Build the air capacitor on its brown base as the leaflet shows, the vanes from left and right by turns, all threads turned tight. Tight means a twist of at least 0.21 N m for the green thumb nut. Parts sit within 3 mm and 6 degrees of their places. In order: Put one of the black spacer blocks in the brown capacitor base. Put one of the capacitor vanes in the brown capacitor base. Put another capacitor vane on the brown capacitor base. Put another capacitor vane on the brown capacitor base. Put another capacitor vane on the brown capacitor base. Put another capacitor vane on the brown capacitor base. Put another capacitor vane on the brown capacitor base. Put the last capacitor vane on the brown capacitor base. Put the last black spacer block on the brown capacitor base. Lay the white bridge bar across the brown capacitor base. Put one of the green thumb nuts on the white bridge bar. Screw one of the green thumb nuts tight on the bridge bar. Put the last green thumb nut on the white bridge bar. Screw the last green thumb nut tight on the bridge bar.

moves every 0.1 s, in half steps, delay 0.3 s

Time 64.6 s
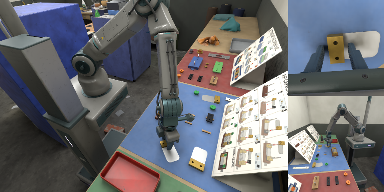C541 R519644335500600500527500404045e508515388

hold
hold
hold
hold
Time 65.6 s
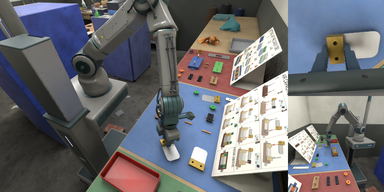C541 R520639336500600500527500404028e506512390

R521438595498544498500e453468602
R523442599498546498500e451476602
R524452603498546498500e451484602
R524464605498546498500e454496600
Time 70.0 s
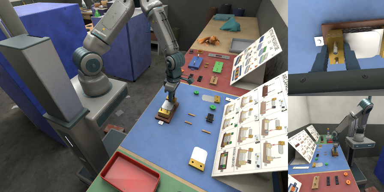C541 R533633396500600499451499413028e494512445

hold
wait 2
R500476500
R501450496
R501424480
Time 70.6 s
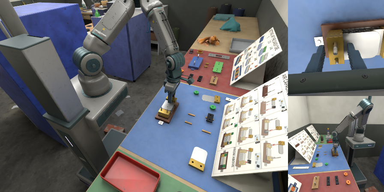C541 R533633396500600499451499413042e494512444

R504416460500500500503e472466485
R510450425e510488465
R514494397e550512443
R517522381500502502500e568528428
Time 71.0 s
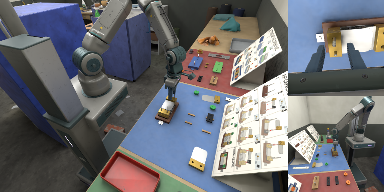C541 R533624394500600499451499413042e490507444

R519528380500502500500e569536422
R517532381e565540419
R517532381500502498500e558542416
R515532383
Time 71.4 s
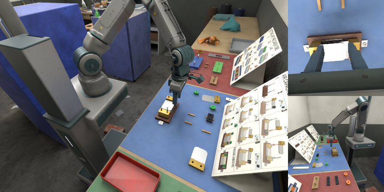C541 R536619375499600499451499413045e497507433

R515532383500502500500
R516532383498502500500
R516532383498502500500
R516530385e528558411
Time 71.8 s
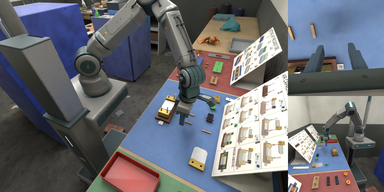C541 R540626350500600500450500414045e510517415

R515528391500502498500e522560414
R511524415
R507516440
R505506470
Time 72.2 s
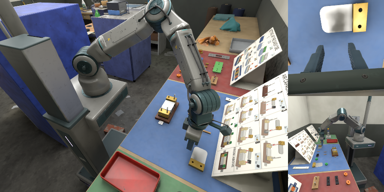C541 R544633325499600500449500414045e517529395

hold
hold
hold
hold
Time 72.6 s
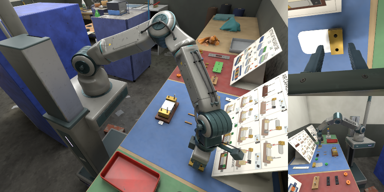C541 R545637311500600500448500415045e519536383

hold
R502516498
R502530498
R500536498
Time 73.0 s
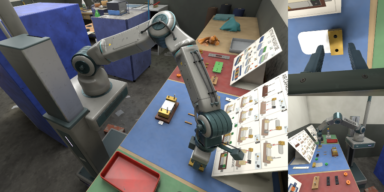C541 R545637311500600500448500415045e519536383

R500530500
R500516500
hold
hold
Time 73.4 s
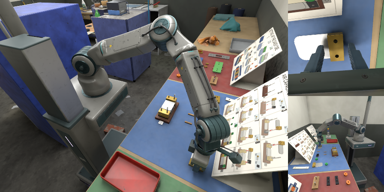C541 R546643311500600500448500415045e519539382

R498500500500500500470
hold
hold
hold
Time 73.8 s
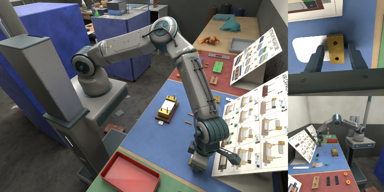C541 R546644311500600500448500415043e520540382

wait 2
R499478504
R496456512
R484442540
R470444572500498498500e483434568
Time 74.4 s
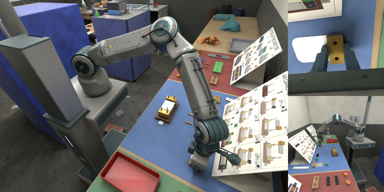C541 R546644311500600500448500415028e520540382

R465448594
R462452599500498498500
R460454601503498496500
R457454603
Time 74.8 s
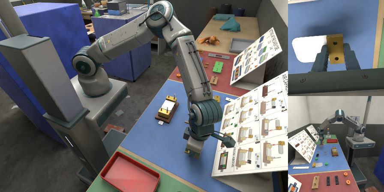C541 R541632321501600500449501414028e517530390

R459456603502498498500
R461460603502498498500e437438575
R459466603503498496500e434444571
R460474601
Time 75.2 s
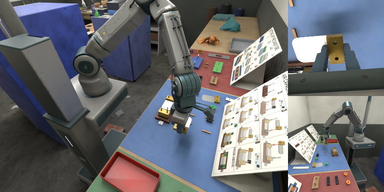C541 R533623343504600501450502414028e508513407

R466488588
R473500569500500500500
R482506548
R487508530
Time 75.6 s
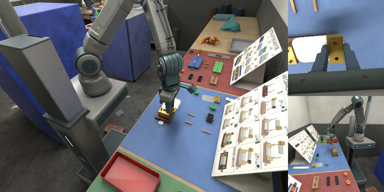C541 R524616364506600501451504413028e494501421

R494506515
hold
hold
R500498500
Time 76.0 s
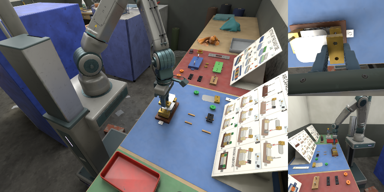C541 R521618373506600501451504413028e487497427

hold
R500502500
R500508500
R500512500
R500510500
R500510500
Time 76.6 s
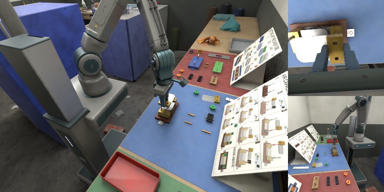C541 R521618373506600501451504413028e487497427

R500510500500500498500
R500510500
R498510500
R498510500
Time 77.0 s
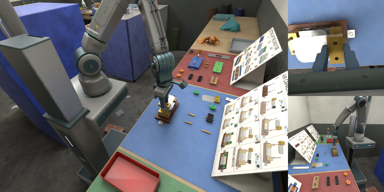C541 R521621373506600501451504413028e489498426

R498510500
R498510500
R498512500
R498512500499500504500
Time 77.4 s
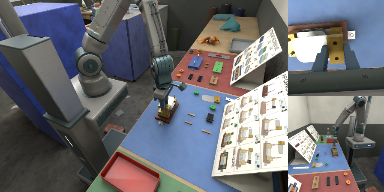C541 R521623373507600501451505413028e491499425

R500510500497500508500
R500510502497500508500
R502510502499500508500
R500510500499500506500
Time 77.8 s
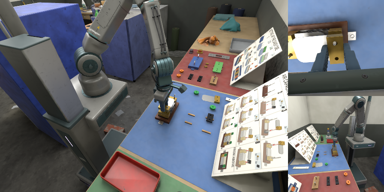C541 R521626373505600501451504413028e493501425

R500510500
R500510500
R500510500
R500510500
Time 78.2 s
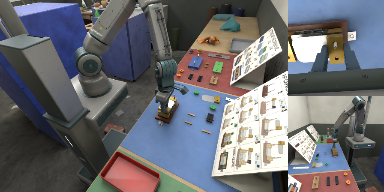C541 R521628373500600500451500413028e496504428

R500508500
hold
hold
R500498500
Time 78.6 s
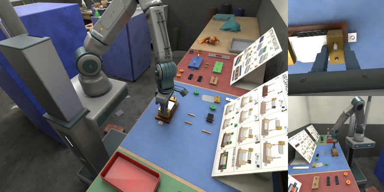C541 R521631373500600500451500413028e497506427

hold
hold
hold
R500500500500500500514
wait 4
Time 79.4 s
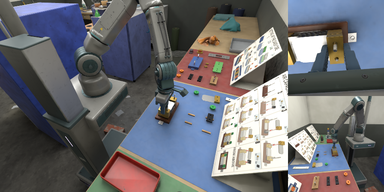C541 R521631373500600500451500413035e497506427

hold
R500478500
R504452503500502500500
R523432510500506500500
R548430518500514500503
R579462527500532500500
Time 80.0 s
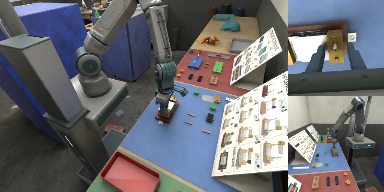C541 R521629373500600500451500413042e496505427

R602500534500552500500e542564553
R613526540500564502500
R613532540500568500500
R611532540502568498500
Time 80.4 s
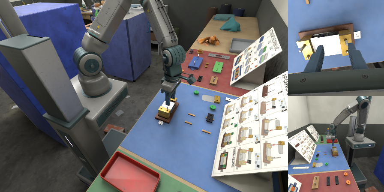C541 R530617377501600499441500420045e491503434

R611532538502568498500
R611534540500568498500
R611534540500568498500e544588505
R611532540501568496500e544586493
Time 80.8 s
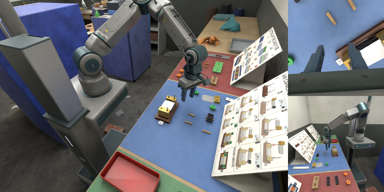C541 R554622385499600499410499457045e503521443

R613534538502568498500e542588480
R612532536502562498500
R604532535500550498500
R582526529501530496500
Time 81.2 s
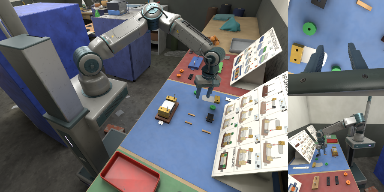C541 R578629394499600499400499505045e513540444

R556518519501512496500
R529508509502504498500
hold
R502500498500500498500
